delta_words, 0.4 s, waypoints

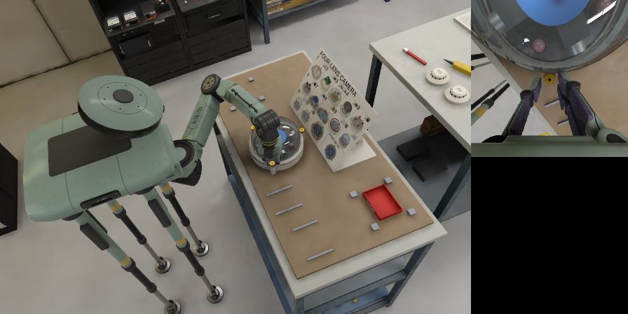R -29 1225 864, 0 100 0, 99 0 -16, 30. Base. Camera 1312, -11 80 59, 99 14 0

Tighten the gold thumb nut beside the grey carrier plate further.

R right 1 up 1 close 21 B500500500
